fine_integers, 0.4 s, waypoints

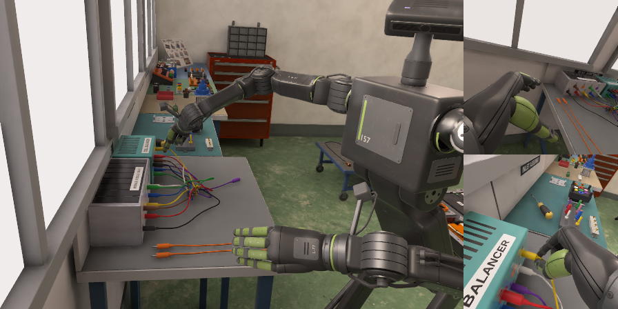R 492 -648 81, 42 -16 -90, -34 -94 1, 0, tips 14 41 123, 16 56 125, 7 45 63, -10 43 56, -22 42 51. L 526 160 192, -2 -85 -53, -96 17 -23, 96, tips 15 12 123, 21 -106 124, 4 -106 125, -13 -107 122, -28 -104 102. Base. Camera 872 685 602, -42 -83 -36, -90 42 6
49215,-64845,8133,29351,-5103,6879,0,1418,4147,12269,1600,5617,12539,677,4501,6304,-1010,4305,5569,-2195,4176,5076,52564,15991,19153,13811,-18754,10209,9600,1505,1199,12309,2111,-10567,12423,400,-10620,12530,-1256,-10691,12154,-2816,-10436,10223,0,0,0

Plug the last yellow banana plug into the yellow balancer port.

48660,-64574,8678,29582,-5322,6917,0,1574,3544,12375,1605,5798,12434,677,4400,6704,-1010,4005,6069,-2095,3876,5476,52697,16017,19068,13807,-18737,10211,9600,1503,1195,12310,2112,-10563,12425,400,-10616,12531,-1257,-10692,12153,-2816,-10434,10224,-7,11,2
